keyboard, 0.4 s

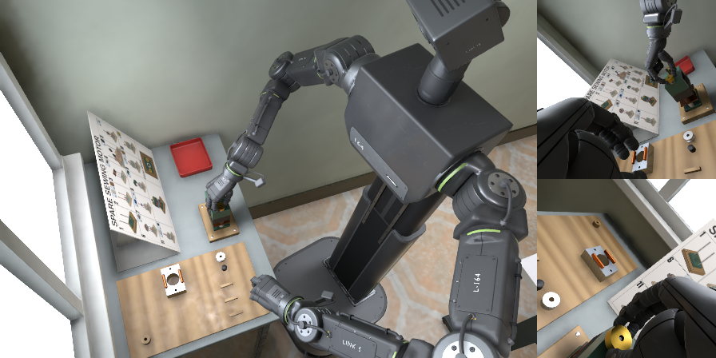R -60 1064 606, 0 100 0, -80 0 -59, 17, tips 13 25 104, 20 55 106, 5 54 105, -8 34 51, -17 33 47. L 63 964 318, -21 96 21, 69 29 -66, 19, tips 12 -24 104, 20 -55 105, 5 -55 105, -8 -34 56, -18 -33 50. Base. Camera 1220, 6 83 55, 100 -8 0

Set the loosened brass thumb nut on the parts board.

R> r7 w1 q8 x15 thumb 0 2 -1 index 0 -1 -1 ring 0 0 -2 little -1 0 -3
